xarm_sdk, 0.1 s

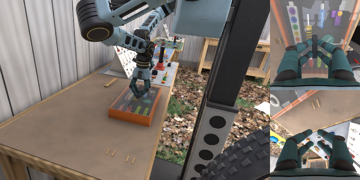R 282 -242 110, -13 -32 -94, 93 -36 0, 12, tips 19 -14 131, 19 14 131, -19 14 131, -19 -14 131. L 240 -3 68, 1 1 -100, -100 -6 -1, 7, tips 18 11 130, 19 -12 131, -19 -12 131, -19 11 130. Base. Camera 36 707 422, 28 -86 -42, -94 -34 8
right.set_servo_cartesian([282.1, -241.8, 109.9, -179.9, 20.1, 68.7])
right.set_gripper_position(89)
right.move_thumb(18.6, -14.1, 131.1)
right.move_index(18.6, 13.7, 131.0)
right.move_middle(-18.6, 14.0, 130.8)
right.move_ring(-18.6, -13.5, 130.6)
left.set_servo_cartesian([239.7, -3.0, 67.7, -179.3, 0.3, -86.5])
left.set_gripper_position(56)
left.move_thumb(18.3, 11.2, 130.2)
left.move_index(18.6, -12.3, 130.8)
left.move_middle(-18.6, -12.2, 130.7)
left.move_ring(-18.6, 11.5, 130.5)
base.move(0.0, 0.0, 0.0)

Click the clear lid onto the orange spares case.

right.set_servo_cartesian([282.0, -241.8, 110.0, -180.0, 20.2, 68.7])
right.set_gripper_position(90)
right.move_thumb(18.6, -14.5, 130.8)
right.move_index(18.6, 13.6, 131.0)
right.move_middle(-18.6, 13.2, 130.8)
right.move_ring(-18.6, -12.8, 130.5)
left.set_servo_cartesian([239.7, -2.8, 64.6, -179.3, 0.2, -86.5])
left.set_gripper_position(0)
left.move_thumb(18.3, -9.7, 119.1)
left.move_index(18.6, 20.0, 110.0)
left.move_middle(-18.6, 19.8, 110.4)
left.move_ring(-18.6, -19.6, 111.0)
base.move(-0.1, 0.1, 0.0)
